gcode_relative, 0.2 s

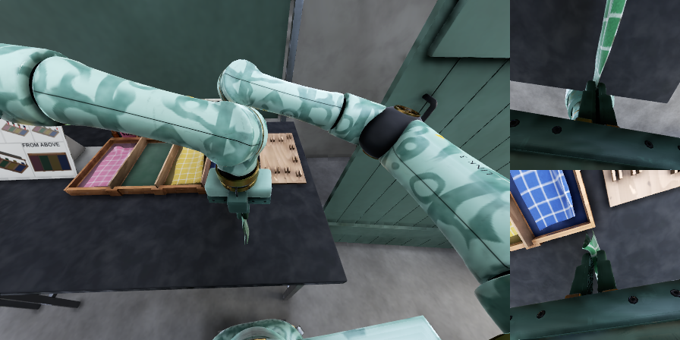R 527 -34 971, 2 -2 -100, -16 -99 2, 8. L 362 -11 971, 0 0 -100, -17 -99 0, 2. Base. Head -8 47. Camera 169 -11 1314, 68 -9 -73, -14 -99 0

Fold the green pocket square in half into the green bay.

T1 G91 G1 X1.9 Y-0.3 Z2.2 A0.0 B0.0 C0.0 S4.1
T2 G91 G1 X2.0 Y-0.1 Z1.9 A0.0 B0.0 C0.0 S0.0
